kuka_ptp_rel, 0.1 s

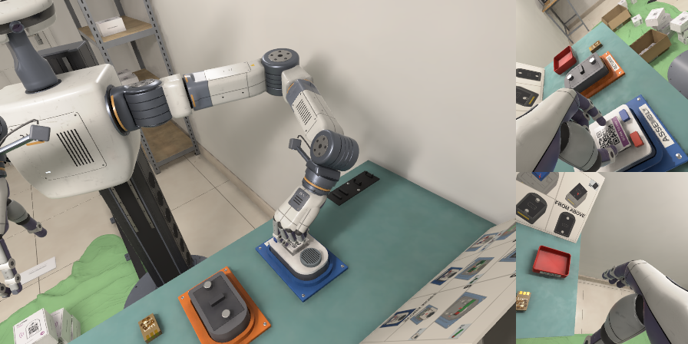R joints 111 16 -86 114 -104 96 -83, 450 36 268, 0 0 -100, 100 0 0, 96, tips 15 -12 123, 21 106 124, 4 106 125, -13 107 122, -28 104 102. L joints 96 99 -107 97 125 -71 -76, 367 487 70, -7 -3 -100, -41 91 0, 20, tips 16 -22 124, 16 -69 125, 7 -45 63, -11 -43 56, -22 -42 51. Torso joints 632. Base. Camera 864 425 631, -81 2 -59, 15 97 -17

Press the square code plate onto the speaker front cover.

L: PTP_REL {A1 -0.20, A2 -0.69, A3 -0.15, A4 -0.82, A5 0.54, A6 -0.72, A7 0.15}
L: GRIP(5.2)
